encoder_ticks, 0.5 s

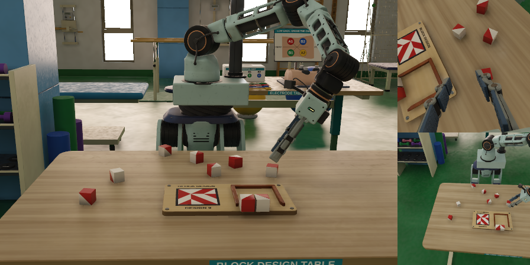R joints -66 69 -54 80 28 74 118, 475 194 96, -14 -50 -86, -96 26 0, 56. Torso joints 376. Base. Camera 1600 -66 446, -97 3 -26, 3 100 1
1302,2828,1431,2955,2363,2891,3390,56,376,0,0,2048

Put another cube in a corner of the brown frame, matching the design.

1245,2852,1441,2981,2375,2920,3475,56,376,0,0,2048
